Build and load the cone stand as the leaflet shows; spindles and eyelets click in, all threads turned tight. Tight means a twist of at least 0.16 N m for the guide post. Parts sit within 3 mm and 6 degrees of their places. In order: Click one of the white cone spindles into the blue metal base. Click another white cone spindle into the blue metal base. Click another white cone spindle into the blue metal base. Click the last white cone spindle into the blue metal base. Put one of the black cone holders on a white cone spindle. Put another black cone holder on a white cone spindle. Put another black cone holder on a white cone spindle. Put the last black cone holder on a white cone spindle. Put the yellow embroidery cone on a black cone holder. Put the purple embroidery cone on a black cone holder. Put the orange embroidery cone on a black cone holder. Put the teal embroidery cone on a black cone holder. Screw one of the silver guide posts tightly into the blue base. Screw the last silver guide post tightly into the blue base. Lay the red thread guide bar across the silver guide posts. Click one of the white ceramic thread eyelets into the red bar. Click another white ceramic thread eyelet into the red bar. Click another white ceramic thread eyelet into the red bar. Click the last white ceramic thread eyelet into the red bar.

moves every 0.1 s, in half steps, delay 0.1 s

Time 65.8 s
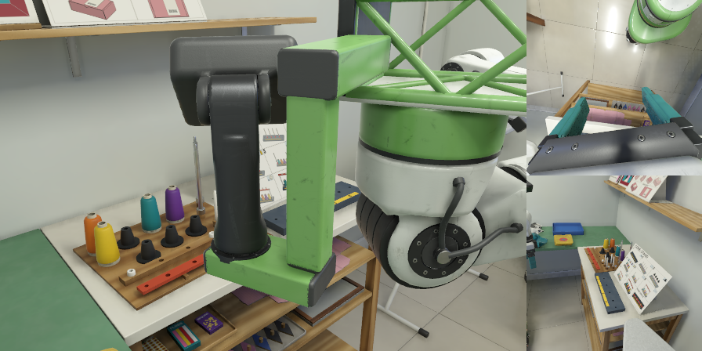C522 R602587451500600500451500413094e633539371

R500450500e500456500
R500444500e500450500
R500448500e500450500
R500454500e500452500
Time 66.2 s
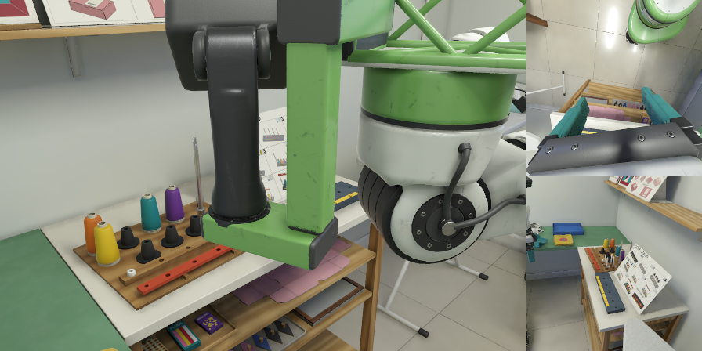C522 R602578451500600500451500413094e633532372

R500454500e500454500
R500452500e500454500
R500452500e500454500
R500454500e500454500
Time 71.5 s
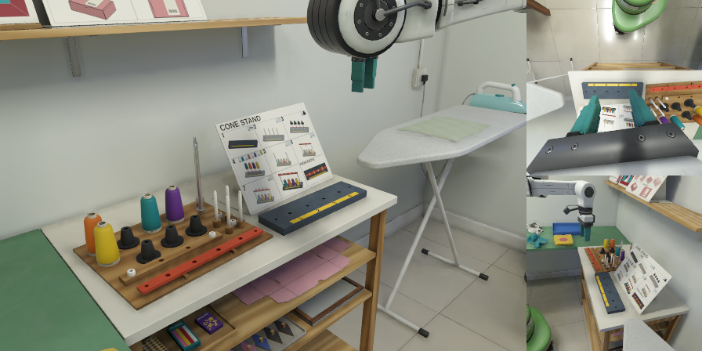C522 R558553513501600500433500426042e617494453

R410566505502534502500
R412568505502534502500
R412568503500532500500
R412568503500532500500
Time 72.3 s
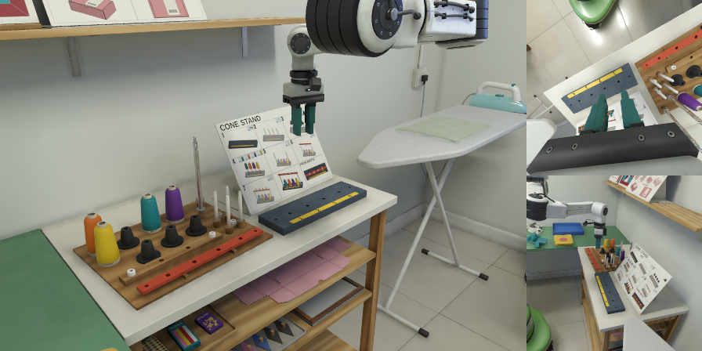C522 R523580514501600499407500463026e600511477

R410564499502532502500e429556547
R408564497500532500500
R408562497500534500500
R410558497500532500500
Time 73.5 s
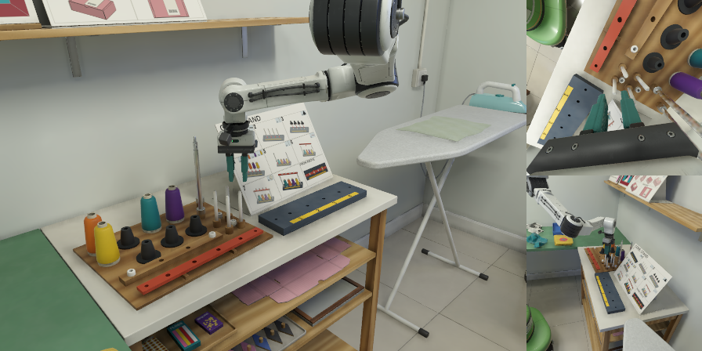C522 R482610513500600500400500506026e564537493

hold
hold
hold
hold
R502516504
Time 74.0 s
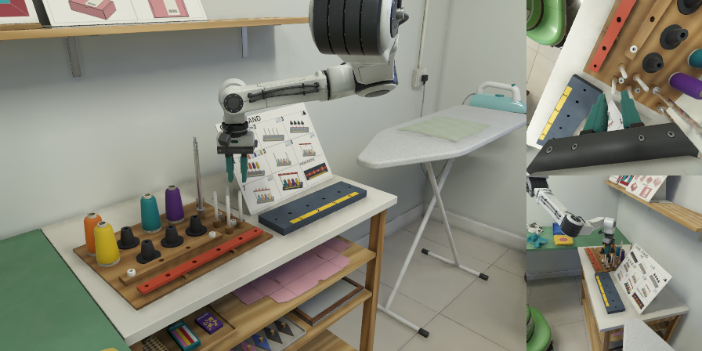C522 R481610513500600500400500506026e564537493

R504534506
R504548508
R504552508
R502558506
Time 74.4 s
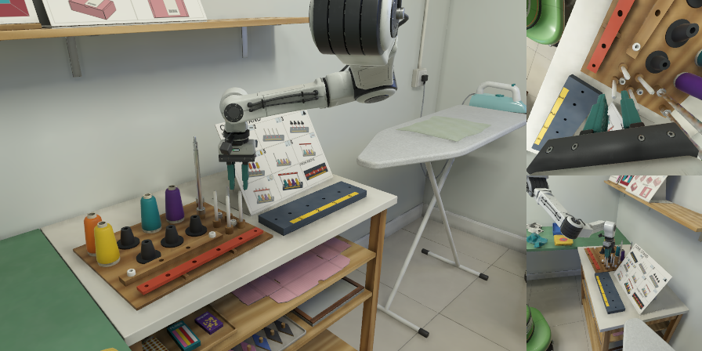C522 R482619515500600500400500506026e563541491

R500558502e490524492
R500550500
R500538500
R500520500
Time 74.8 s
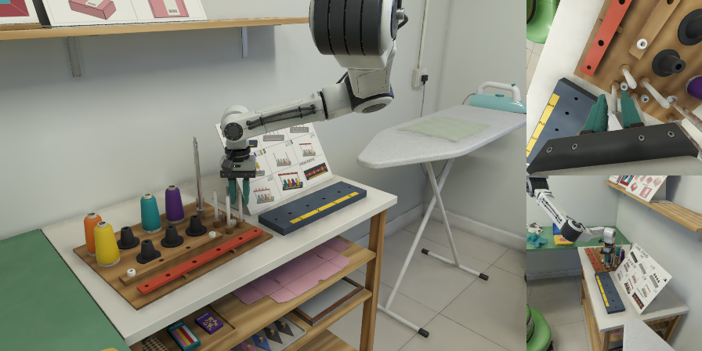C522 R482629515500600500400500506026e561545490

hold
hold
R500498500500500500474
hold
hold
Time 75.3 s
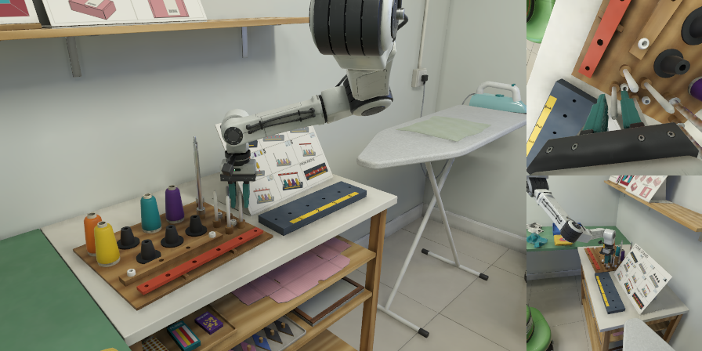C522 R482630515500600500400500506023e560547490

hold
hold
hold
hold
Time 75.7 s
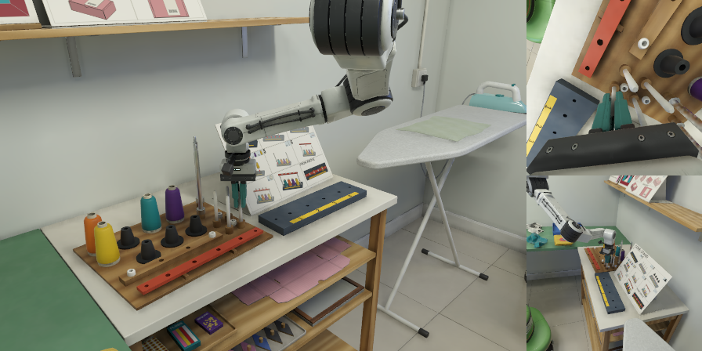C522 R482630515500600500400500506009e560546490

hold
R502478498
R502458500
R504444502
R510444506e516468510
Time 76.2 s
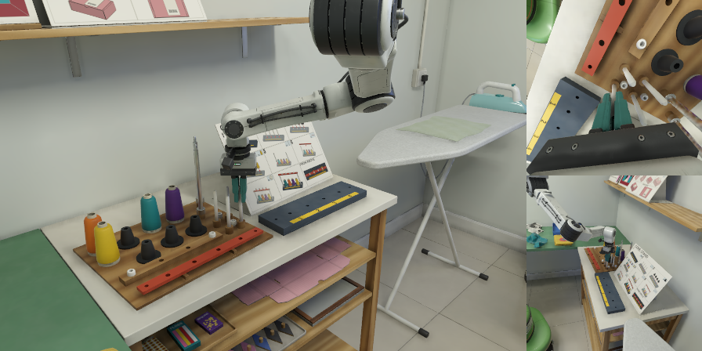C522 R482625515500600500400500506009e561545490

R528460516e526470504
R546480525e536478495
R569496537e548484487
R585500545e554482483
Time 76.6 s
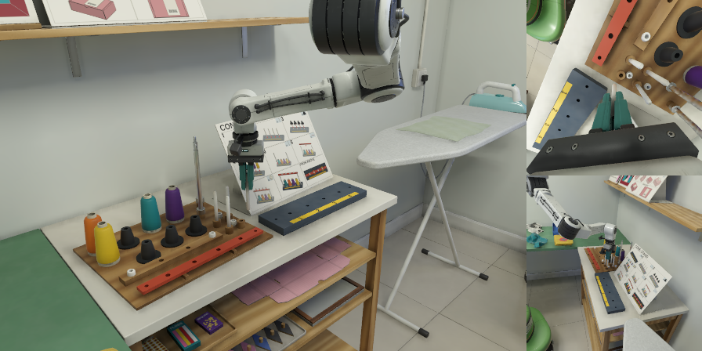C522 R491618520500600500400500506009e569539490

R593500551e554480481
R593500553e550482479
R595502553e546484479
R595502553e540480483
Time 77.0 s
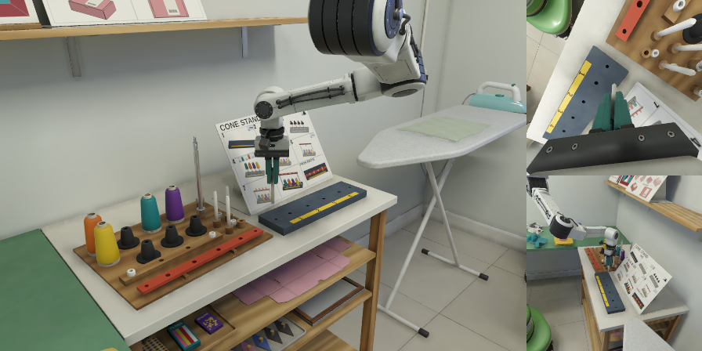C522 R508618529500600500400500506009e577536487

R593500555
R591498557
R591498557
R593498555
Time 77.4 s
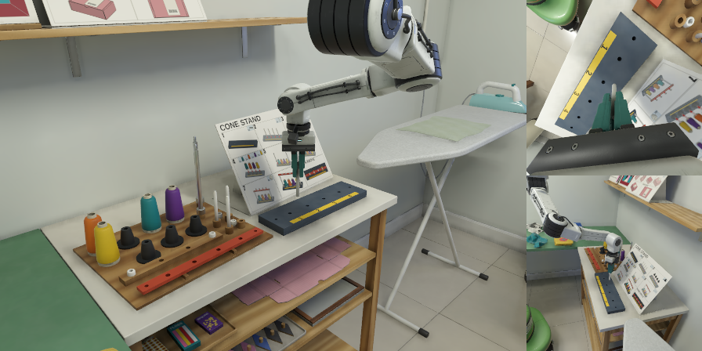C522 R529618543500600500400500506009e585532484

R593498555e512486496
R591498557e506486500
R587496555e500490504
R581498549e496494506
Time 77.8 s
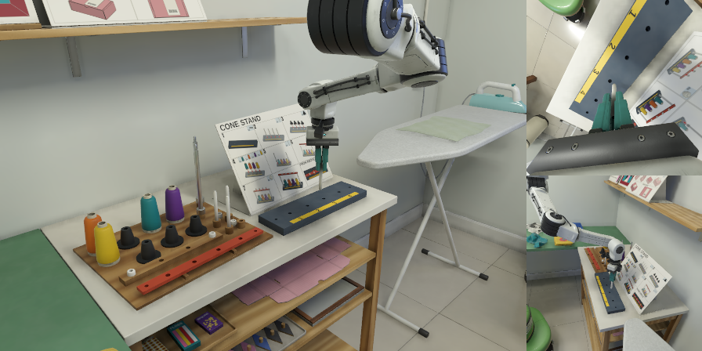C522 R548618554500600500400500506009e587530483

R567500541
R553502533
R534504521
R520504512
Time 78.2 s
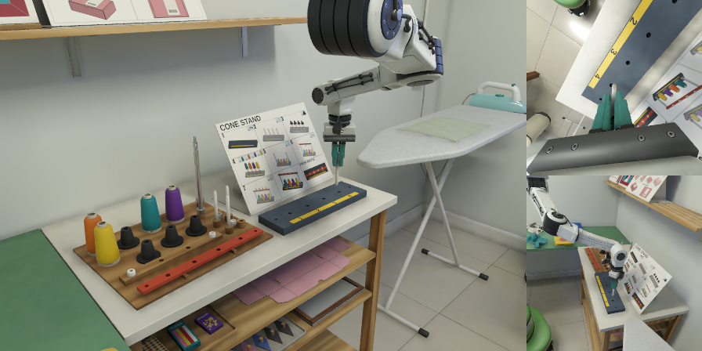C522 R560618561500600500400500506009e585530485

R510502506
R506500504
hold
hold
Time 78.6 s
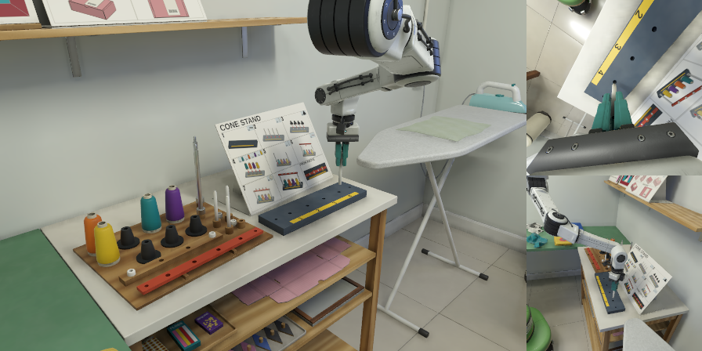C522 R561619562500600500400500506009e584530485

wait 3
R500514500
R498528502
R498532500
R498528500
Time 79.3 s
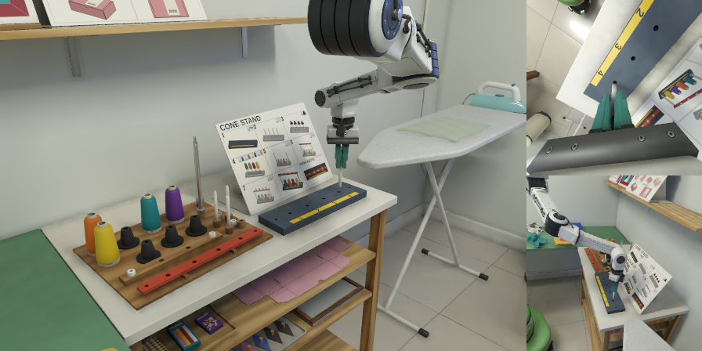C522 R561623563500600500400500506009e582533485

R500526500
R500524500
R500516498
hold
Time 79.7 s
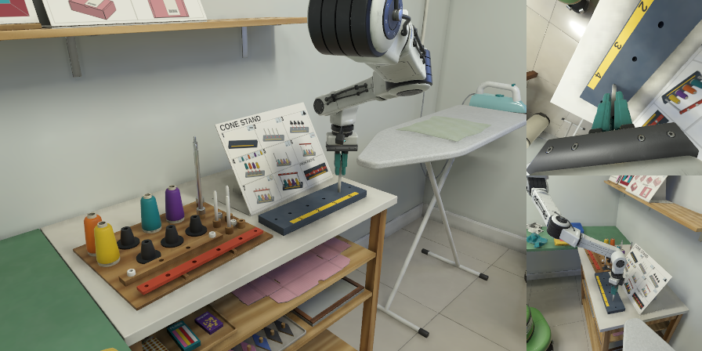C522 R561627563500600500400500506009e580535486

hold
hold
R500510500e492500504
R500520500e488506504
R500526500e484512504
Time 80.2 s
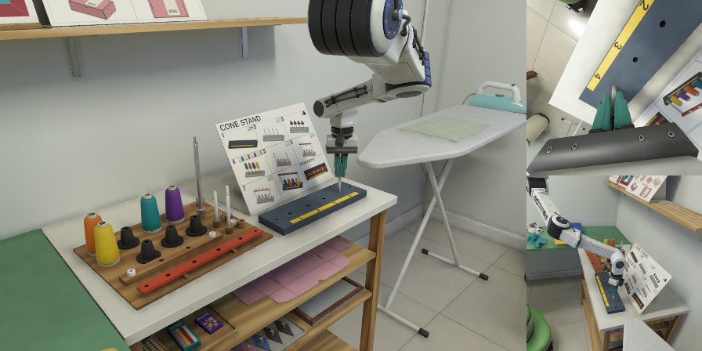C522 R561629562500600500400500506009e580536486

R500526498
R500528498
hold
hold
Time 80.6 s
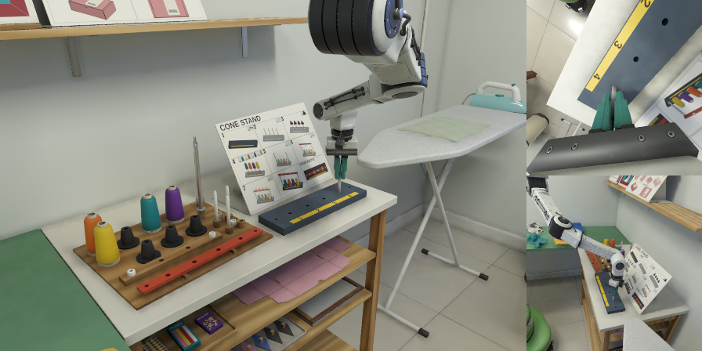C522 R561630563500600500400500506009e578537486

R500518498
R500510498
R500502498
R500496500
R502494500
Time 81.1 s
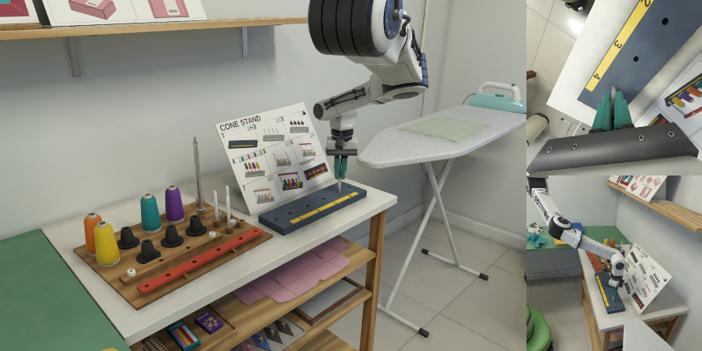C522 R561630563500600500400500506009e579537486

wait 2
R500496500
R500498500498500500517
hold
R500500500
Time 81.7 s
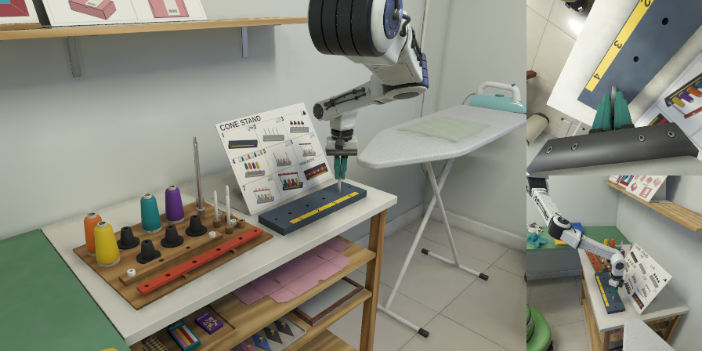C522 R561630563500600500400500506009e579537486

hold
R500500500500500500500
hold
hold
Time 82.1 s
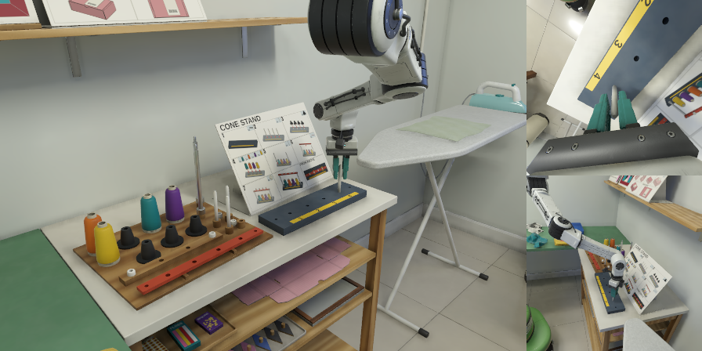C522 R561630563500600500400500506026e579537486

R500500498
R500496498
R500476498
R500452500
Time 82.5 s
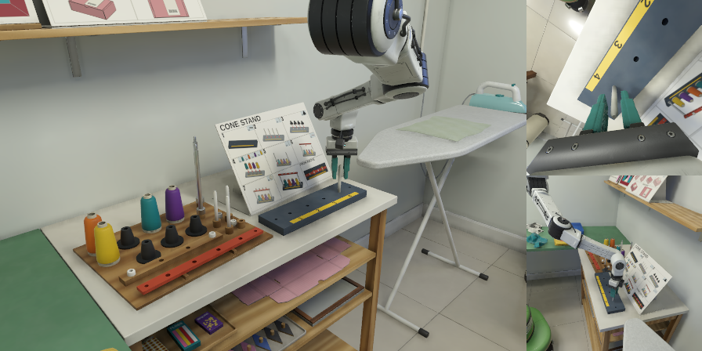C522 R561630563500600500400500506026e579537486

R500434500e528458500
R496430498
R482446492
R462466483
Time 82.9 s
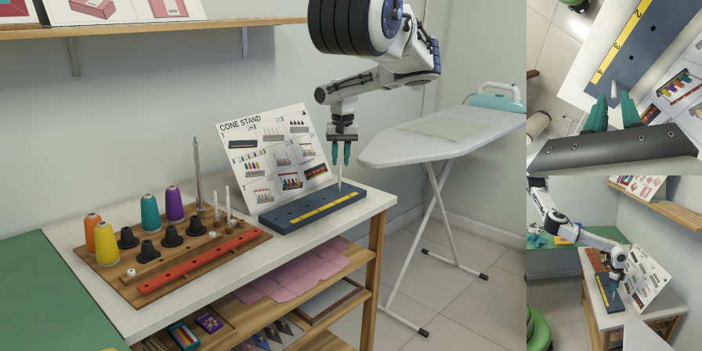C522 R560616562500600500400500506026e585528485

R434482471
R415486463e500492504
R401492458e492496508
R395492456e486500510
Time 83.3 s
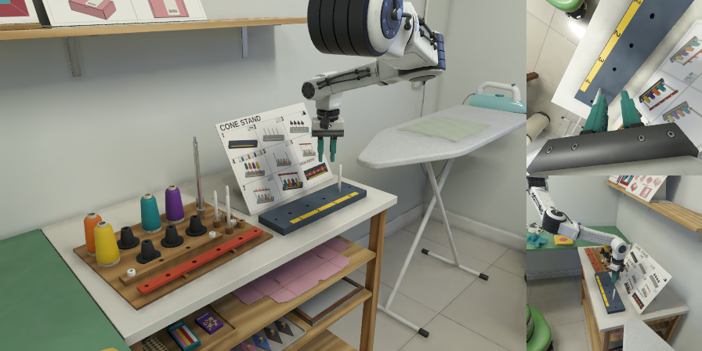C522 R543613555500600500400500506026e586527485

R391496454e478506514
R391498458e470510516
R391502460e462510521
R391502464
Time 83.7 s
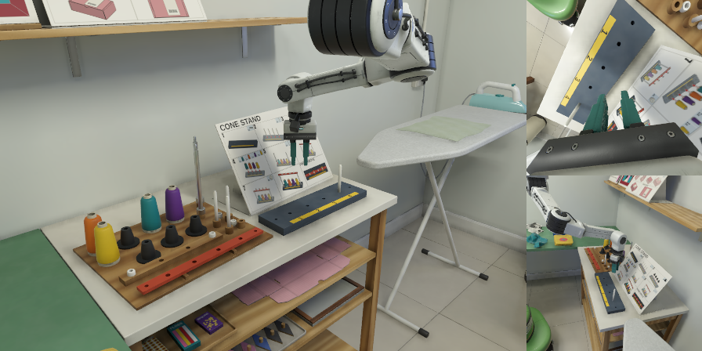C522 R524612547500600500400500506026e582528487

R391506462
R391506460
R393504456e442514523
R395502456e440510523
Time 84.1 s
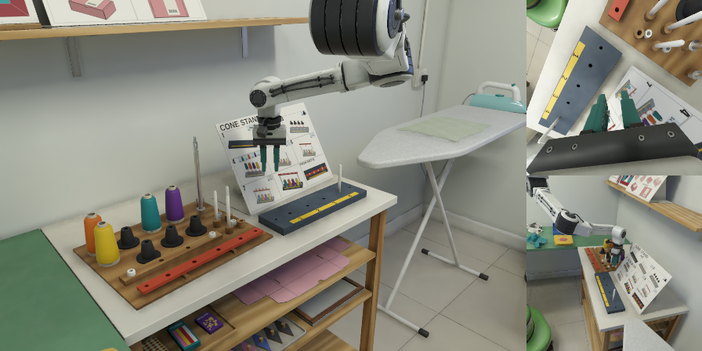C522 R499613538500600500400500506026e569532493

R399502454e440512519
R405502453e440514515
R419502459e446512513
R435504467e456510509
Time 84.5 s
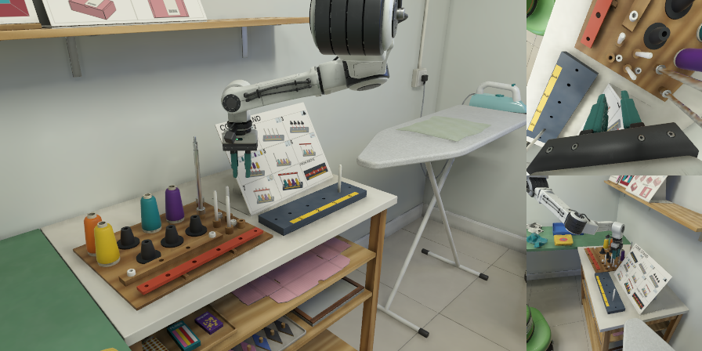C522 R479614528500600500400500506026e556534497

R458506479
R476504488
R488504494
R494500496
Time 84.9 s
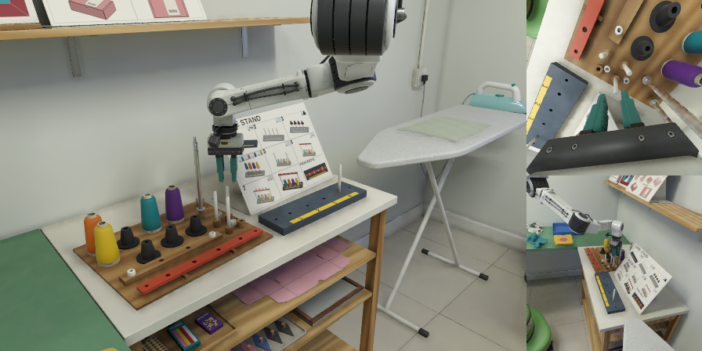C522 R473615525500600500400500506026e552535497

R498500498
hold
hold
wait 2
R500518500
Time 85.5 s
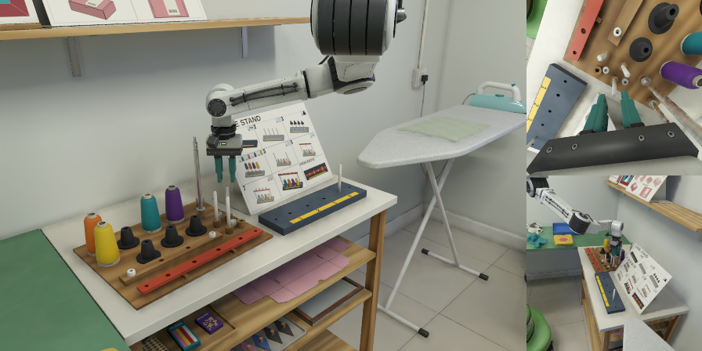C522 R473615525500600500400500506026e552536497

R500538500
R500554500
R500558500
R500552500e488522492
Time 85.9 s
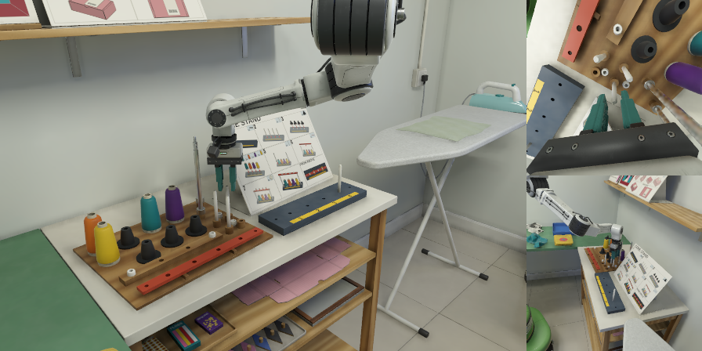C522 R473625525500600500400500506026e549541495

R500540500
R500520500
hold
hold
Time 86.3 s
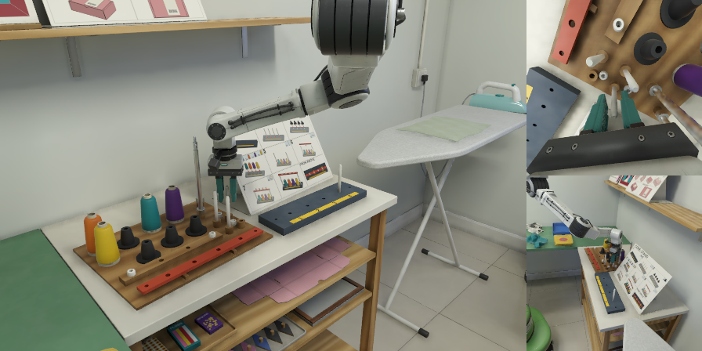C522 R473630525500600500400500506026e548543495

R500500500500500500474
hold
hold
hold
hold
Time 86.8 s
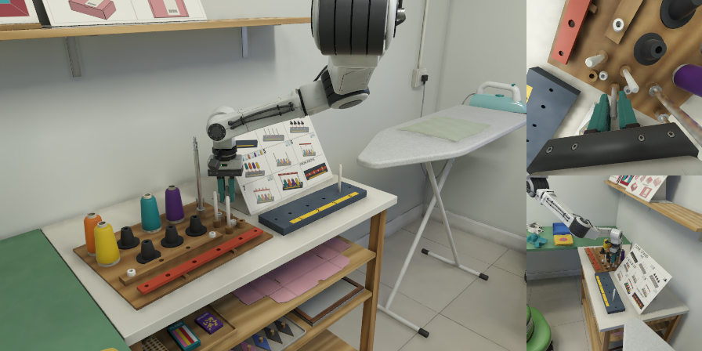C522 R472630525500600500400500506010e548543494

hold
hold
hold
R500478500
R502456500
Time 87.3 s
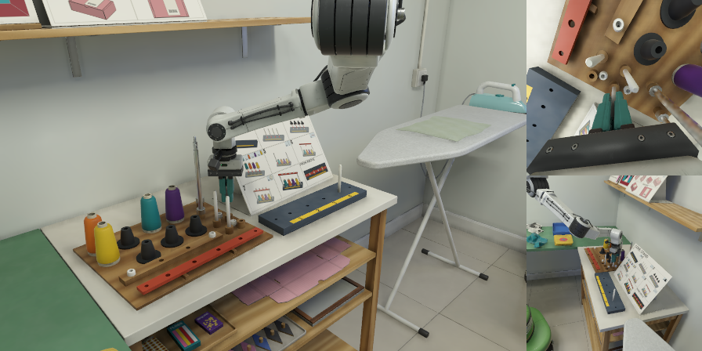C522 R472629525500600500400500506009e548543495

R504442502
R508444504e518466512
R526458512
R548474519
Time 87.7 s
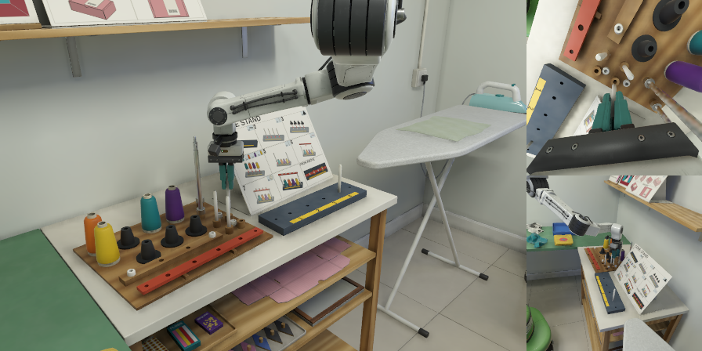C522 R475618526500600500400500506009e553537497

R570486529
R587490537
R595494539e564482483
R597496537e560480483
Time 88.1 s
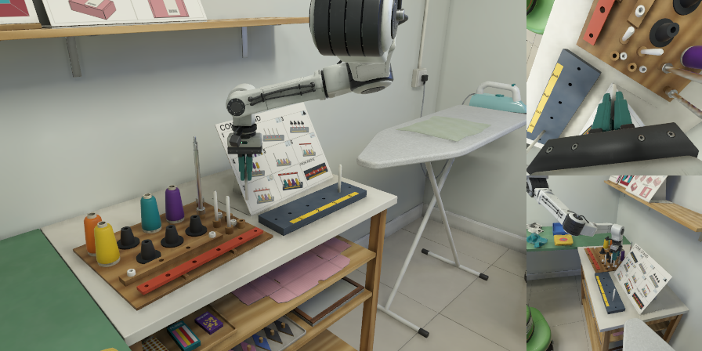C522 R489616532500600500400500506009e561535495

R599498536
R601502534
R601504532
R600504528
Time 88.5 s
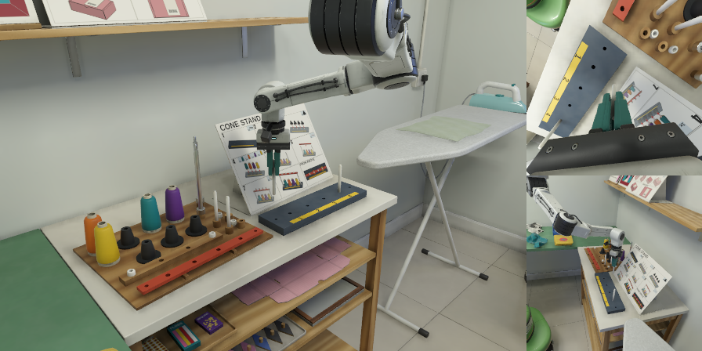C522 R509616539500600500400500506009e574532491

R602504528e546486477
R600504528e540488479
R596504529e534488481
R586504525
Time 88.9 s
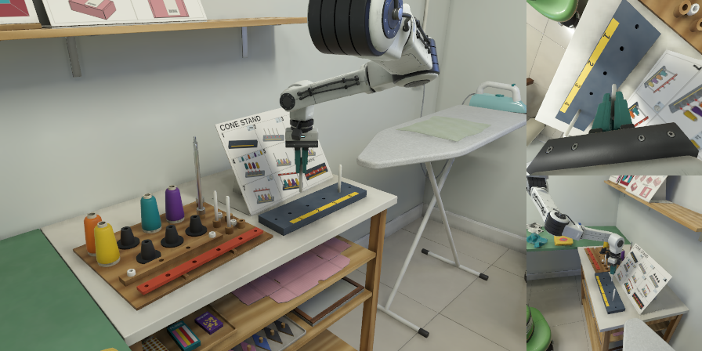C522 R532618546500600500400500506009e585530485

R572504519
R556506515
R538506511
R522504506
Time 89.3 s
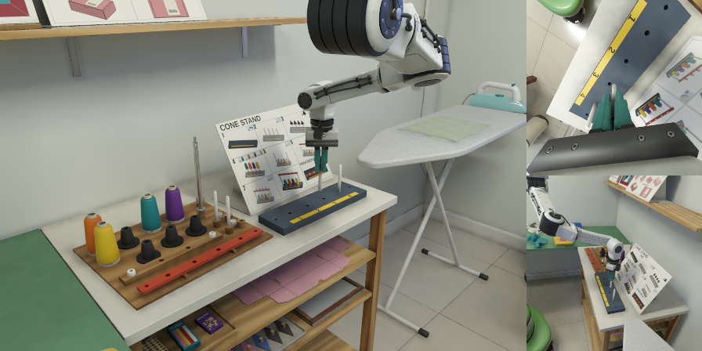C522 R544619550500600500400500506009e588529483

R510502502
R506500502
hold
R502500500
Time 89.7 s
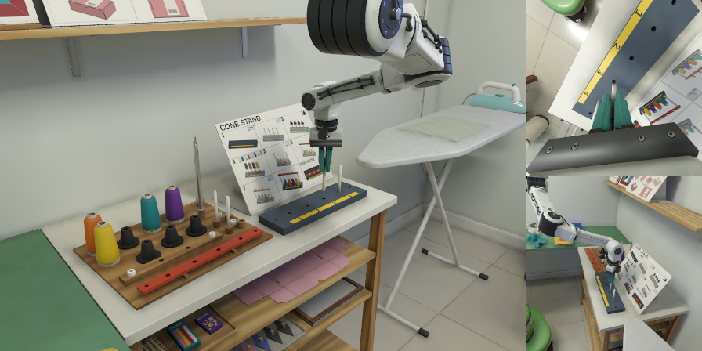C522 R547619551500600500400500506009e589530482

hold
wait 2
R500514498
R500528498
R498532498
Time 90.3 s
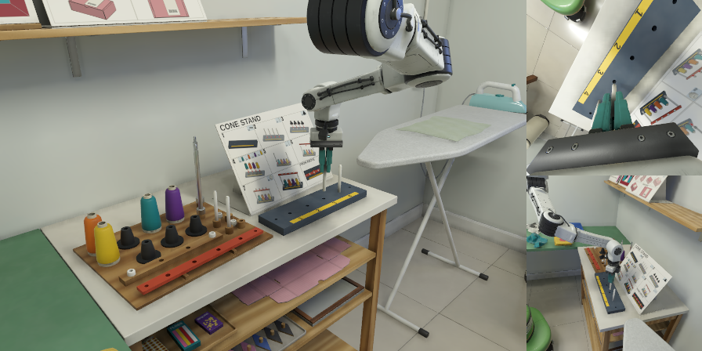C522 R547620550500600500400500506009e589530482

R500526500
R500526500
R500524500e492508504
R500516500
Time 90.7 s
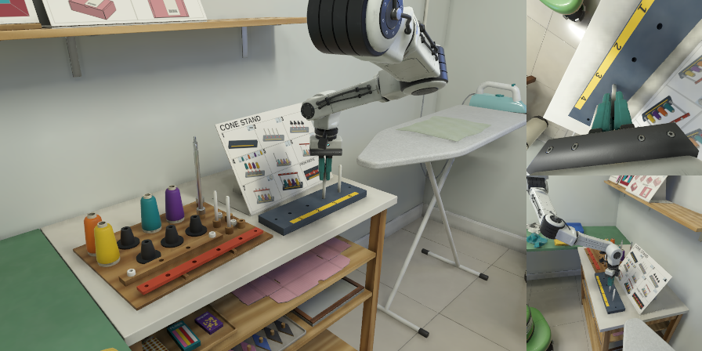C522 R547626550500600500400500506009e587534482

hold
hold
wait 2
R500510500
R500522500
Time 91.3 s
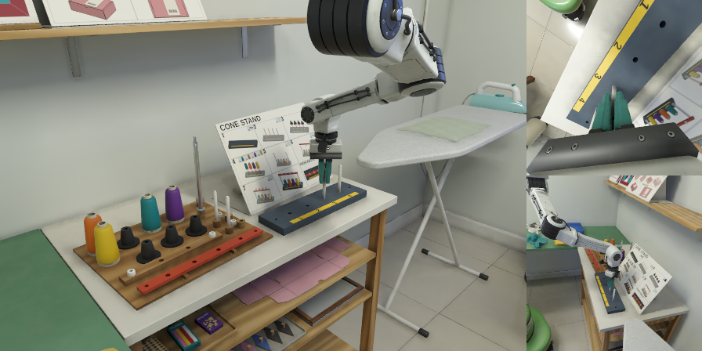C522 R547628550500600500400500506009e586535482

R500528498
R500526498
R500528498
hold
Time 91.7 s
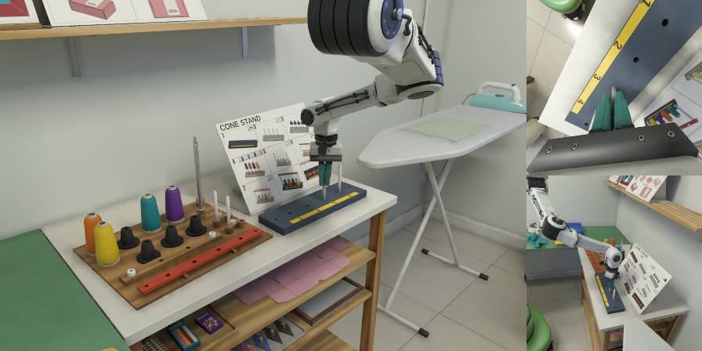C522 R547630551500600500400500506009e585536482

hold
R500518496
R500510498
R500502498
R500496500
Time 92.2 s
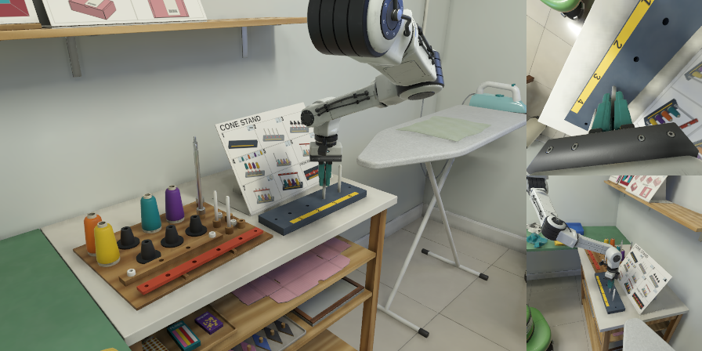C522 R547631551500600501400500506009e585536482

R500494500
hold
hold
R500496500
R500498500498500500517
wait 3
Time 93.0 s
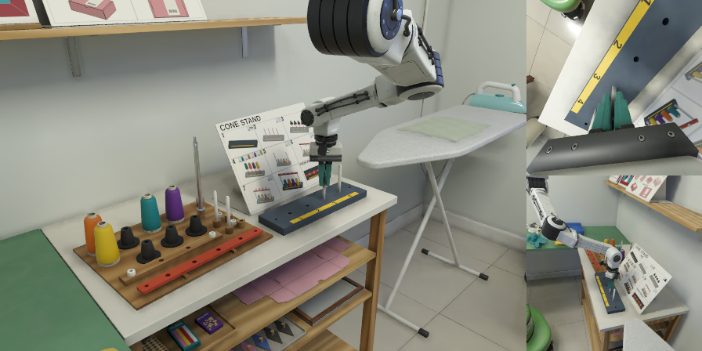C522 R547631551500600501400500506009e585537482

hold
R500502498
hold
hold
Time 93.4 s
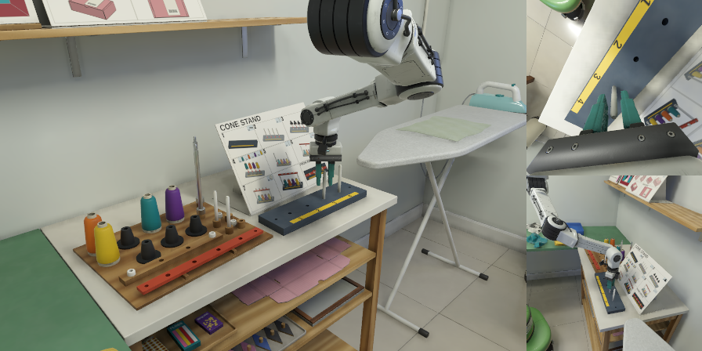C522 R547631551500600500400500506026e585537482

R500496500
R500478500
R500456500e514470502
R500440500e520460500
